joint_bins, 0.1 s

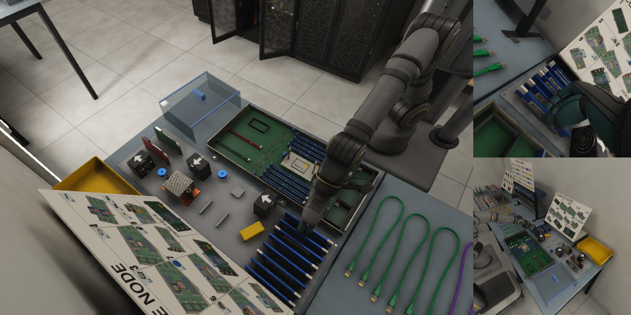R joints 31 12 25 107 -1 23 -7, 542 -36 34, 4 0 -100, 100 0 4, 10, tips 13 28 105, 18 50 105, 3 50 105. Torso joints 368. Base. Camera 824 6 684, -42 -40 -81, -63 77 -5

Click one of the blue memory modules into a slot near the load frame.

128 128 128 128 128 128 128 24 128 130 128 128 126 128 127 126 128 128 128 128 128
